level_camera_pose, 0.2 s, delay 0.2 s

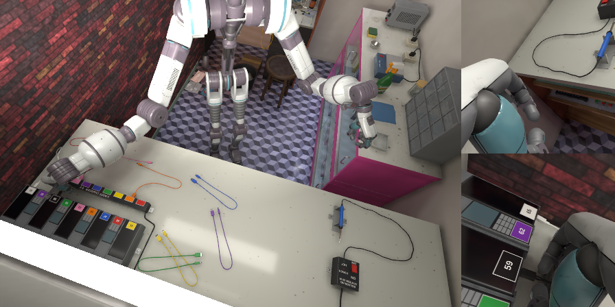R -732 1047 388, -5 99 -10, -91 0 40, 6, tips 24 39 133, 26 77 135, 8 54 92. L 646 901 605, 1 100 0, -54 1 84, 2, tips 24 -42 133, 27 -75 135, 9 -54 93. Base. Camera 1102, 4 86 50, 100 -5 0
R317762347495599490409500540006t500500500i500500500m500500500 L662725401501600500446501584002t500500500i500500500m500500500 B500500500

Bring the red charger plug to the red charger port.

R317757348495599490408500540006m500500501 L662725401501600500446501584003i499500499m500500501
